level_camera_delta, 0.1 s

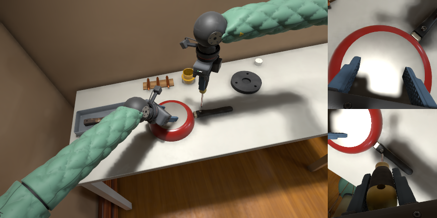R 96 504 467, 0 100 0, 46 0 89, 33. L -43 654 445, 46 78 43, 68 0 -73, 69. Base. Camera 716, -8 81 58, 100 10 0

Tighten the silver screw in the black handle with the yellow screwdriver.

R499499501500498500467 L500506499499500501501 B500500500
